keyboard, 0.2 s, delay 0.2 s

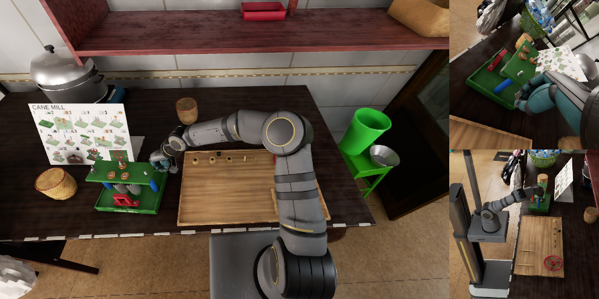R -232 628 398, 1 100 0, -97 1 23, 7, tips 13 29 104, 19 47 105, 4 51 105. Base. Camera 1544, 0 79 61, 100 0 0

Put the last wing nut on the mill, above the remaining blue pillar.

> a17 r3 s5 e1 x7
